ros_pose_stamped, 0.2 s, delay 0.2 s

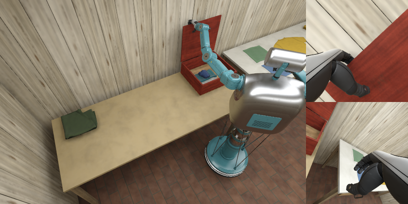R 427 -179 1131, 16 3 -99, 98 13 17, 44, tips 15 17 124, 21 76 125, 4 77 125. L 693 608 1324, 44 34 -83, -66 -51 -56, 64, tips 15 -7 124, 21 -86 125, 4 -87 125. Base. Camera -1002 542 2299, 59 17 -78, 23 -97 -4
right_pose: {position: {x: 0.4272, y: -0.1794, z: 1.1305}, orientation: {x: 0.656, y: 0.750, z: 0.065, w: 0.052}}
right_gripper: {position: 0.0439}
right_thumb: {thumb_x: 0.0148, thumb_y: 0.0173, thumb_z: 0.1244}
right_index: {index_x: 0.0207, index_y: 0.0758, index_z: 0.1252}
right_middle: {middle_x: 0.0038, middle_y: 0.0766, middle_z: 0.1255}
left_pose: {position: {x: 0.6926, y: 0.6079, z: 1.3238}, orientation: {x: -0.859, y: 0.421, z: -0.129, w: 0.263}}
left_gripper: {position: 0.0645}
left_thumb: {thumb_x: 0.0153, thumb_y: -0.0069, thumb_z: 0.1243}
left_index: {index_x: 0.0210, index_y: -0.0860, index_z: 0.1253}
left_middle: {middle_x: 0.0041, middle_y: -0.0868, middle_z: 0.1253}
base: {forward: 0.0000, left: 0.0000, turn_left: 0.000}

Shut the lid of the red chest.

right_gripper: {position: 0.0443}
right_thumb: {thumb_x: 0.0148, thumb_y: 0.0168, thumb_z: 0.1243}
right_index: {index_x: 0.0208, index_y: 0.0757, index_z: 0.1252}
right_middle: {middle_x: 0.0038, middle_y: 0.0773, middle_z: 0.1248}
left_pose: {position: {x: 0.6930, y: 0.6071, z: 1.3241}, orientation: {x: -0.859, y: 0.421, z: -0.129, w: 0.263}}
left_gripper: {position: 0.0602}
left_thumb: {thumb_x: 0.0153, thumb_y: -0.0099, thumb_z: 0.1243}
left_index: {index_x: 0.0210, index_y: -0.0830, index_z: 0.1253}
left_middle: {middle_x: 0.0041, middle_y: -0.0838, middle_z: 0.1253}
base: {forward: -0.0001, left: 0.0002, turn_left: 0.000}
